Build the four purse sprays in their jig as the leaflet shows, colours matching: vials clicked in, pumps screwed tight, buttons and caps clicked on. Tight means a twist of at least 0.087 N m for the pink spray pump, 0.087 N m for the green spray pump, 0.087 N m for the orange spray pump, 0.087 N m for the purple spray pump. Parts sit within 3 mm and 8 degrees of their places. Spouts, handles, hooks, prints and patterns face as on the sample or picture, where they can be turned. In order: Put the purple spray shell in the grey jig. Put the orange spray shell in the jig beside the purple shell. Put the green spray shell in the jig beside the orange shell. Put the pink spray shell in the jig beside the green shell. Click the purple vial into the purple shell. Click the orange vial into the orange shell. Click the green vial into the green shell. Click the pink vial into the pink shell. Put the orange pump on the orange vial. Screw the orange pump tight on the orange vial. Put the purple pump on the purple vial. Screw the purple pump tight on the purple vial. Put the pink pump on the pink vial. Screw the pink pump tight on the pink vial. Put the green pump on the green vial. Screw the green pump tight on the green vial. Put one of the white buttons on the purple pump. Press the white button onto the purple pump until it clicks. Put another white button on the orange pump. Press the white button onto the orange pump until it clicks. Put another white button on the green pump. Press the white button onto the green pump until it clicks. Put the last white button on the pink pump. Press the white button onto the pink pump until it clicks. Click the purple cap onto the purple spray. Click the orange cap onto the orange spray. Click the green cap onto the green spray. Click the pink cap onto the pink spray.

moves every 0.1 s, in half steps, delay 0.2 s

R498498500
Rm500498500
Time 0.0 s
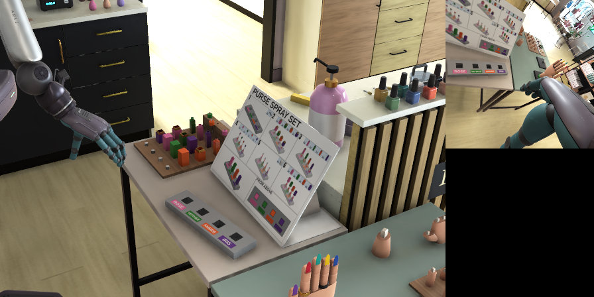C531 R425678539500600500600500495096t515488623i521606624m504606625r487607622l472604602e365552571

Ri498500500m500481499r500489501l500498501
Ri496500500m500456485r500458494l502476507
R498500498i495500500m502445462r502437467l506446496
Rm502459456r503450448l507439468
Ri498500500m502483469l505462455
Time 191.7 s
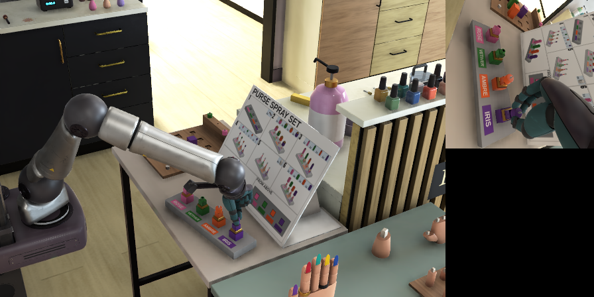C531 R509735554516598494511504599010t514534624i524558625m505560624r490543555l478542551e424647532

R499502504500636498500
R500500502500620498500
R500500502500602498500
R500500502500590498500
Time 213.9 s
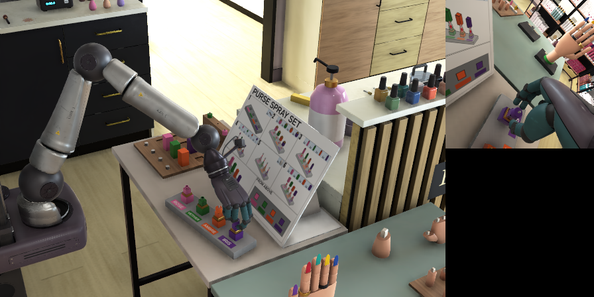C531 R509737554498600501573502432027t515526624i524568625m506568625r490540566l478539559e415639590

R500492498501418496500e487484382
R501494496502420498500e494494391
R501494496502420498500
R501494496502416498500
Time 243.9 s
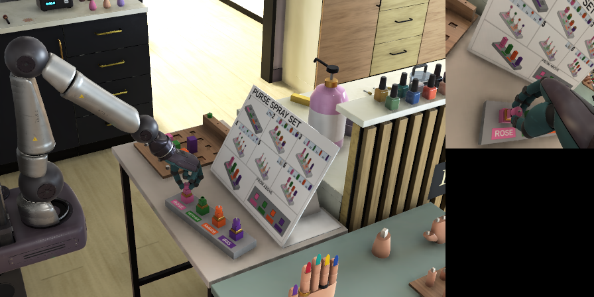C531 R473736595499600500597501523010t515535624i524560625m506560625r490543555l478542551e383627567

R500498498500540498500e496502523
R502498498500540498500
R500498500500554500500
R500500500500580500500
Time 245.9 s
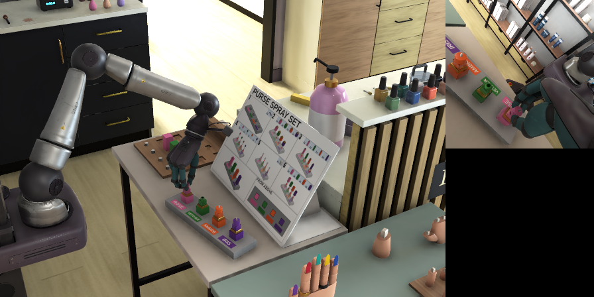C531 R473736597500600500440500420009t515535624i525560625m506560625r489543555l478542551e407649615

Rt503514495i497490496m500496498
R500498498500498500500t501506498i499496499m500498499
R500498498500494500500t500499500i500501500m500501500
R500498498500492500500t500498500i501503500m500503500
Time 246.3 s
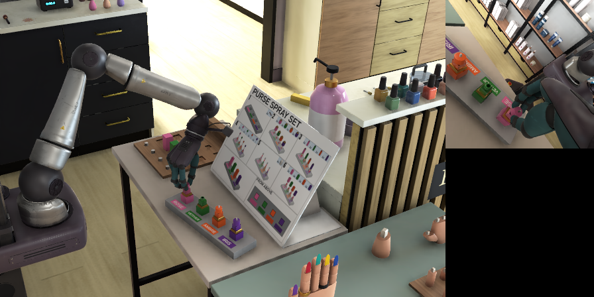C531 R473736596500600500440500420010t516534624i524560625m506559625r489543555l478542551e408649615

R500498498500490500500t500496500i500505500m500505500
R500498498500476500500t500493500i500507500m500508500r500498504l500499503
R500498498502454500500m500506500
R499498496502424500500i499503500m500503500r500498507l501498506
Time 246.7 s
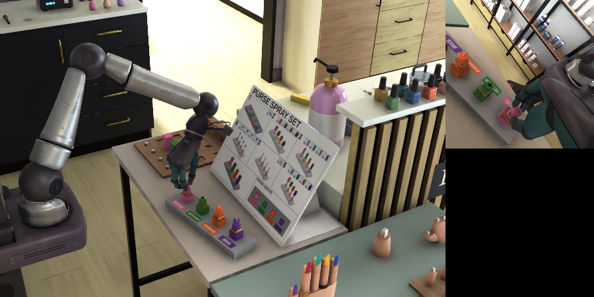C531 R473736597500600500444500417018t515531624i524564625m506563625r490543556l478542551e407648615

R499498496500396500500t500499500l501499503
R499498496500378500500r500500503l500500503
R500498498500370498500r500500502l500500502
R500498498500368498500r500500502
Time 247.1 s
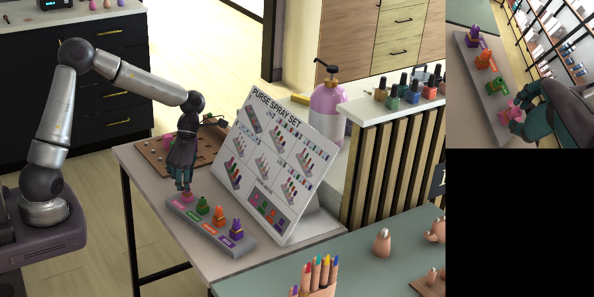C531 R473736596500600500484500401027t515526624i524568625m506568625r490541563l478540556e400643611

R498500498500366500500r500500502
R498500500500366500500r500500502l501500501
R498500500500366500500
R498500500502376498500
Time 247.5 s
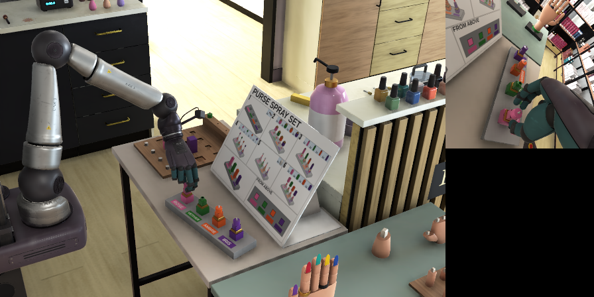C531 R474736596499600500556500417027t515526624i523568625m506568625r490541565l478540558e388634597

R498500498502390498500l500499501
R498500498502402500500
R498498498500420500500
R499498496500438498500
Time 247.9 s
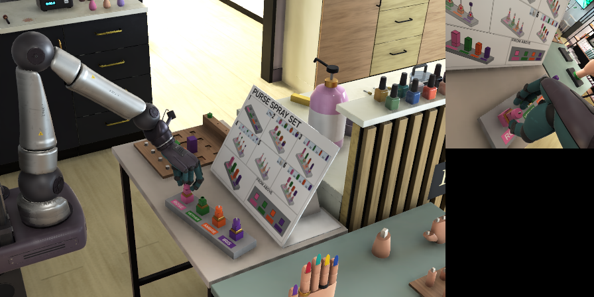C531 R473736596499600500596501472027t515526624i523568625m506568625r490541566l478539559e383628579

R501496496502452498500l501500500
R499498496502458498500
R502498498500458498500
R500498498500458498500
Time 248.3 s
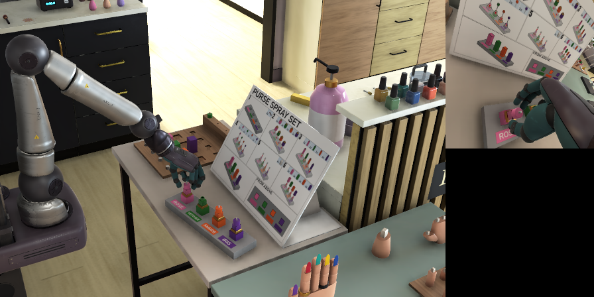C531 R473736596499600500600501507027t515526624i523568625m506568625r490540566l479539560e382627571

R502498498500458500500e511500482
R500498498500458500500
R500498498500454500500
R502498498502452500500
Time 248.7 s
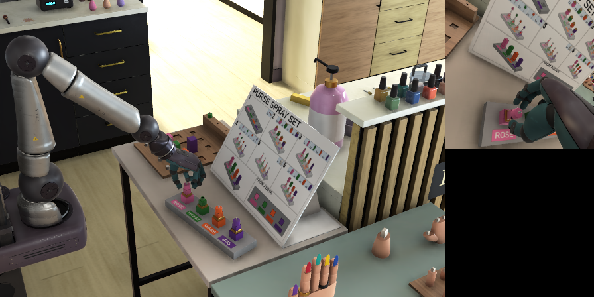C531 R473736596499600500596501530027t515526624i523568625m506568625r490541566l479539560e383627568

R502498500502452500500e522502487
R502498500502454498500
R502496500502440498500
R500496498502416500500
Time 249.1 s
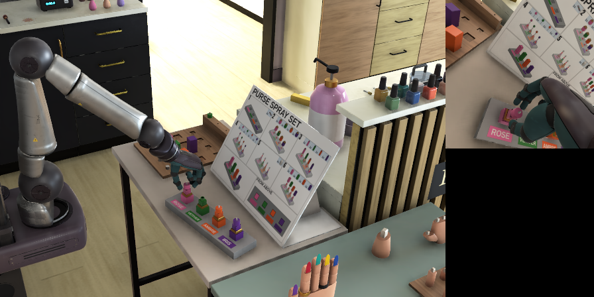C531 R473736596499600499584501554027t515526624i523568625m506568625r490541566l479539560e386627567

R500498498502392500500e578512480
R502498498502378500500
R501498496502370500500
R499500496502368500500
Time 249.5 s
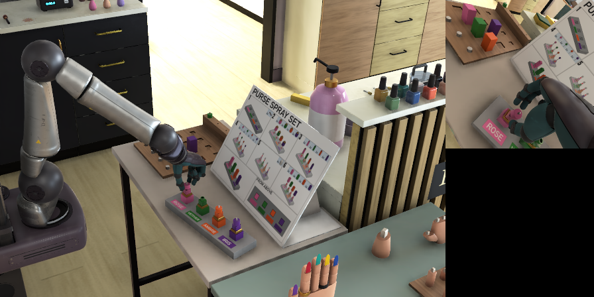C531 R474736596499600499550501587027t515526624i523568625m506568625r490541566l479539560e393628565

R499500496502376500500
R499500494500396500500
R499500496500424500500
R497500496500456502500
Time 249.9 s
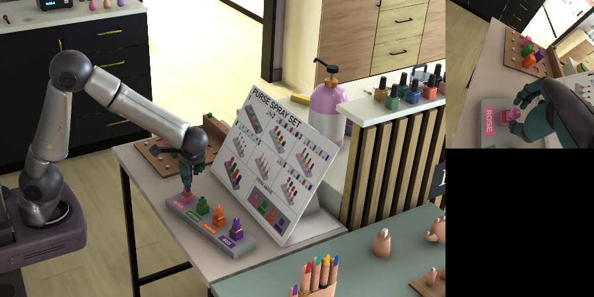C531 R474735596500600500480500598027t515526624i523568625m506568625r490541566l479539560e410633561

hold
hold
hold
hold
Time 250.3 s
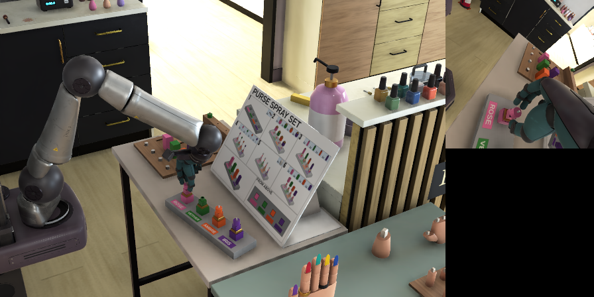C531 R474736596500600500455500590027t515526624i523568625m506568625r490541566l479539560e417636561

Rt500510500i500489500m501490500
R500498500t500504499i500497499m500498499
Rt500502500i500497499m500498500
Rt500503501i500496500m500496501
Rt500502501i500497501m500497501
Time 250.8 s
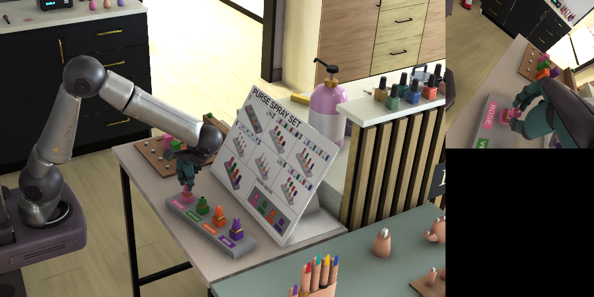C531 R474736596499600500455500589016t515531624i524562626m506562625r490541566l479539560e418636561

Rt500504500i500496500m500495500
Rt500507497i499497498m500498498r500500499
R500500498t501516495i499493497m500494497r500500497l500500498
Rt502523491i498489496m499491495l501500497
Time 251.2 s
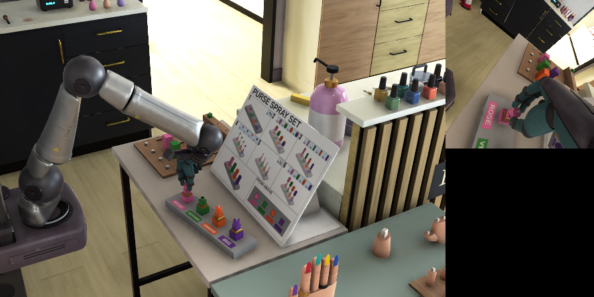C531 R474735596499600500455500589014t515532625i524561626m506560626r490541566l479539560e418636561

Rt502517494i498491497m499493497r500500497
Rt503517494i498489497m500492497r500500497l501501497
Rm500493497
R498500498500504498500r500500497l500500498
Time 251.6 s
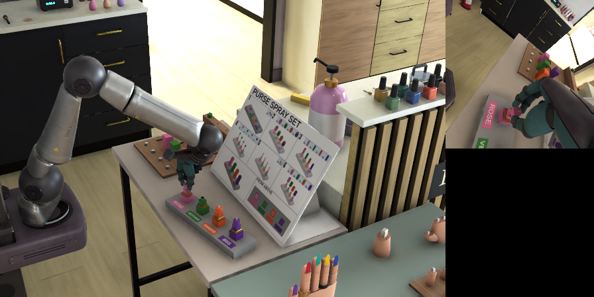C531 R474736596499600500455500589010t515535624i524561625m505559624r490540563l479539557e418636561

R498500498500506498500i498489496r500501497l500500498
R498502498500518500500
R498502498500538500500r500501497l500501498
R498502498500566500500
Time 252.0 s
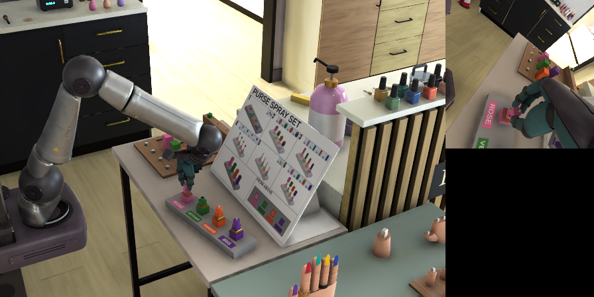C531 R474736596500600500457500590010t515535624i524561626m506559624r490541560l479539554e417636561

R498500498500594500500t503519493i498488496m500492497r500501498l500501498
R498500498500616500500t503522491i498487495m500491496
R498500498500626500500t504524490i497485494m500490496r500501499l500501499
R495500497500630500500r500501499
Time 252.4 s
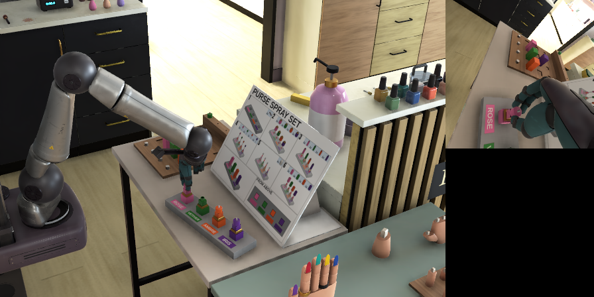C531 R474736596500600500487500599010t515535624i524561625m506558624r490542557l478541552e411633561

R495500497500628500500
R495500497500618498500
R496500499500592498500
R496500499500566498500
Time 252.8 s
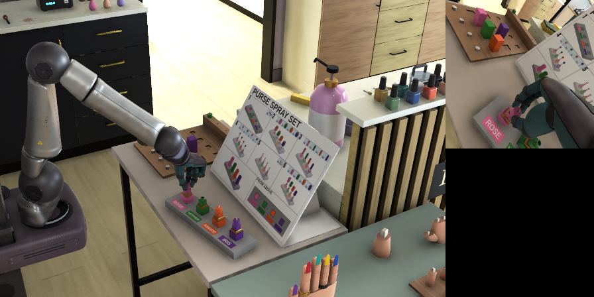C531 R474736595499600500556501583010t515535624i524560625m506558624r490543556l478542551e394628564

R498500500500548498500
R498500500500540500500
R498502500500538500500
R498502500500538500500
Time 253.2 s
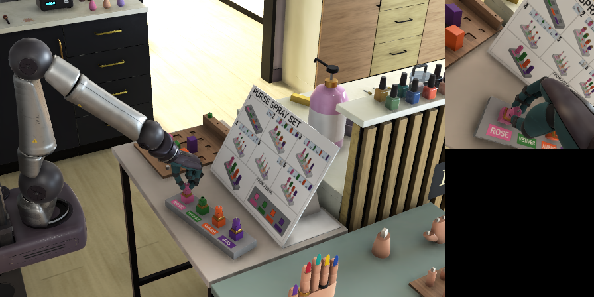C531 R473736595499600500587500550010t515535624i524561625m506558625r490543556l478542551e386627565

R498502500500540500500e489500516
R498502500500540500500
R498500500500540500500
R498500500500542500500
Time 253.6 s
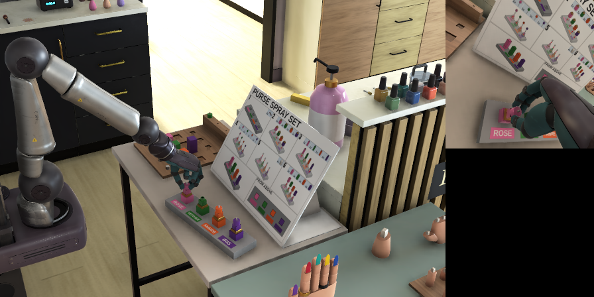C531 R473736595500600500595500530010t515535624i524561625m506558625r490543556l478542551e383627566

R500502500500542500500e498500521
R500502498500540500500
R500500500498540500500
R500502498498556500500
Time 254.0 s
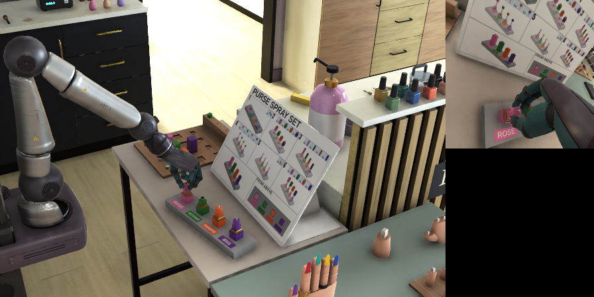C531 R473736595499600501600500508010t515535624i524561625m506558625r490543556l478542551e382627568

R500502500498582500500e512506559
R500500500498606498500
R500500502498622498500
R500500500498630498500
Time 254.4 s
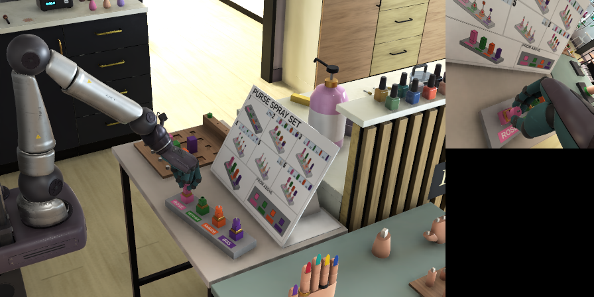C531 R473736595499600501598501478010t515535624i524561625m506558625r490543556l478542551e383627573

R498500502498634500500
R498500502500634500500
R498502502500634502500
R498502502500634502500
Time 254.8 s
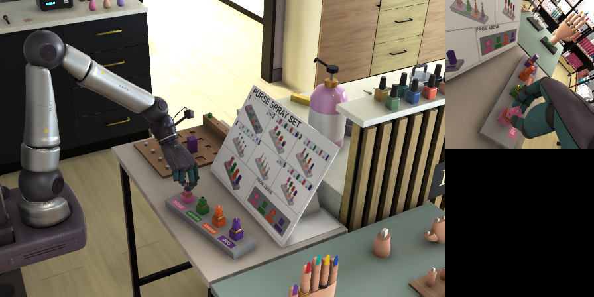C531 R473736596501600501560500420010t515535624i524561625m506558625r490543556l478542551e388631591

R498502502500634502500
R500502502500626502500e577566570
R500502502501606504500m499491496
R500500500501576504500
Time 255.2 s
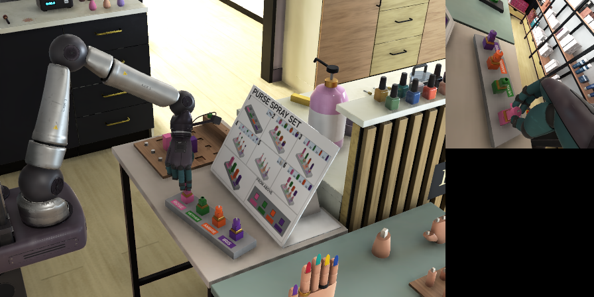C531 R473736596502600500488500401010t515535624i524561625m506558625r490543556l478542551e398640607

R500500500502544502500
hold
R498500500502508502500t504521492m501493497
Rt504516494i498488495m501496498
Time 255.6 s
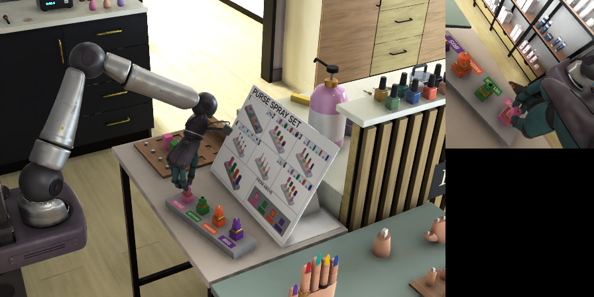C531 R474736596501600499442500418010t515535624i523561625m505558625r490543556l478542551e407647613

hold
R500500498500500500500t502513496i498490497m500496499
R500500498500498500500t500505498i499496499m500498499
R500500498500494500500t500499500i500501500m500501500
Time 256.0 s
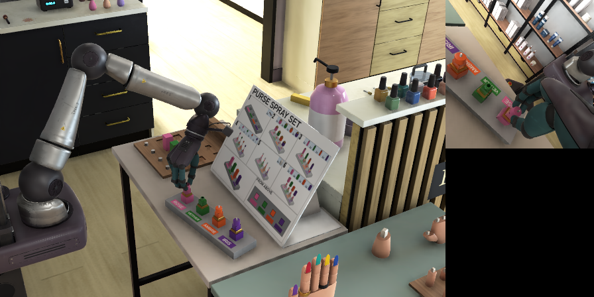C531 R473736597500600500440500420010t516535624i524561625m506559625r490543556l478542551e408648613

R500500498500492500500t500497500i500503500m500503500
R500498498500488500500t500496500i500505500m500505500
R499498496500470500500t500493500i500506500m500508500r500498503l500499501
R499498496500446500500r500498506l501498505
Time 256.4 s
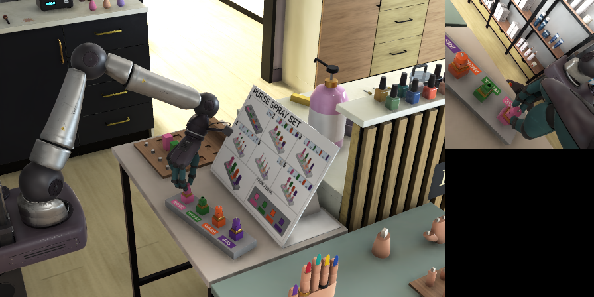C531 R473736597500600500442500419014t515533624i524563625m506560625r490543556l478542551e408648613

R497498496502414500500i500501500r500498506l500499504
R499498496502388500500r500500503l500499503
R499498496500370500500r500500502l500500502
R500498498500362500500t500500501r500500502
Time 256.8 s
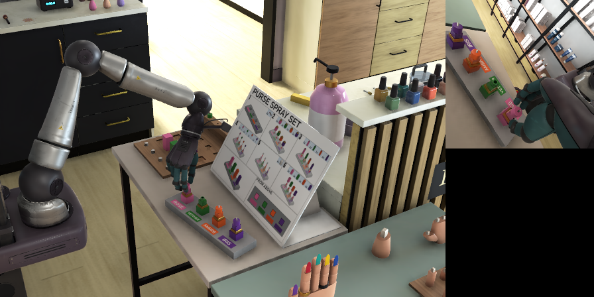C531 R474736596500600500465500406027t515526624i524569625m506568625r490541561l478540555e403644611

R500498498500358500500l501500502
R498500498500358500500r500500502
R498500498500356498500r500500502l500500502
R498500500500360498500l500500502
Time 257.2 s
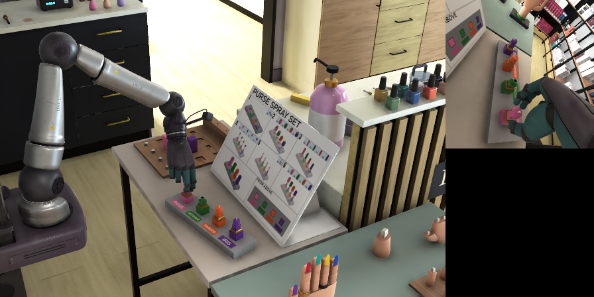C531 R474736596499600500538501408027t515526625i524568625m506568625r490540564l478540557e391634599

R498500500502380498500r500500501
R498498498502404498500
R498498498502422500500
R498498498500432500500
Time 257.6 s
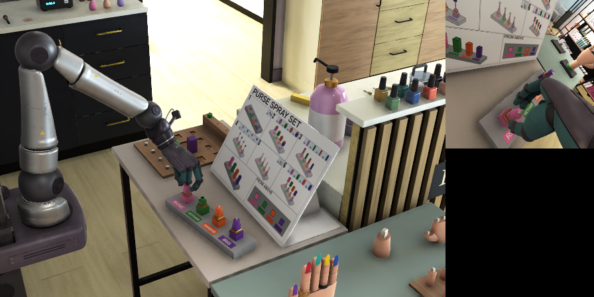C531 R474736596499600500592501461027t515526625i524568625m506568625r490540566l478539559e384628579

R499498496500440500500
R499498496500448498500
R501498496502454498500
R501498496500458498500
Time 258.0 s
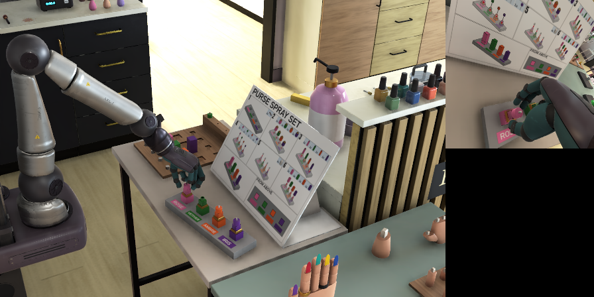C531 R473736596499600500600501502027t515526625i524568625m506568625r490540566l479539559e382627571

R501498496500458500500
R500498498500458500500e513500481
R500498500502458500500
R500498500502454500500
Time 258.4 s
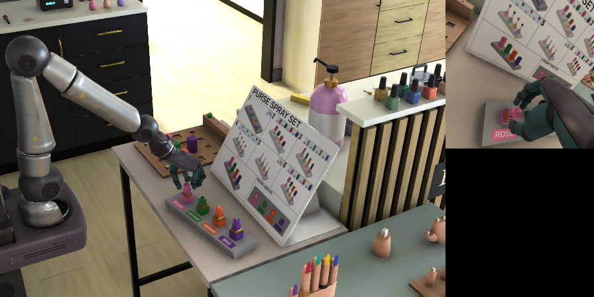C531 R473736595499600499596501527027t515526625i524568625m506568625r490540566l479539559e383627568

R500498498502442500500
R502496500502432498500e534502485
R502496500502426498500
R502496498502424498500
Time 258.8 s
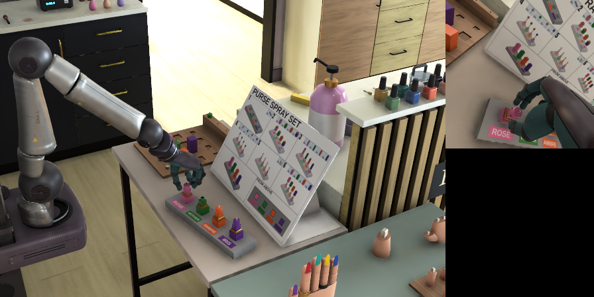C531 R473736595498600499586502550027t515526625i524568625m506568625r490540566l479539559e386627566

R502498498502424500500
R500498498502440500500
hold
hold
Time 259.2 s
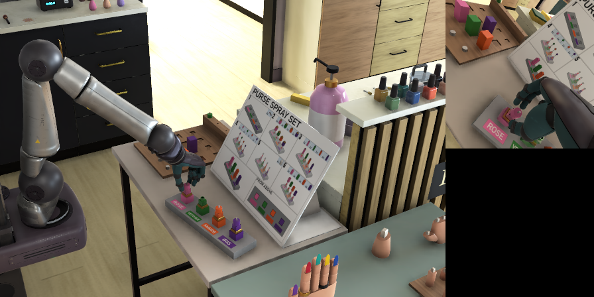C531 R474736596499600499558501581027t515526625i524568625m506568625r490540566l479539559e393628564

hold
hold
R499502496t500504500i500498500m500499501
Rt500506500i500490500m500490501
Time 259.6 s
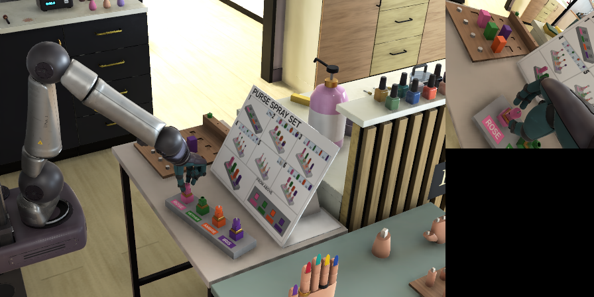C531 R474736596500600500545500589027t515526625i524568625m506568625r490540566l479539559e397628563

R499502496t500506500i500495500
Rt500506500i500494500m500494500
R500502498500504500500t500501499i500499499m500499499
R500502498500512500500t501510496i499493498m500495497r500500499l500500499
R500502498500528500500t502520492i498489496m499490495r500500497l500500497
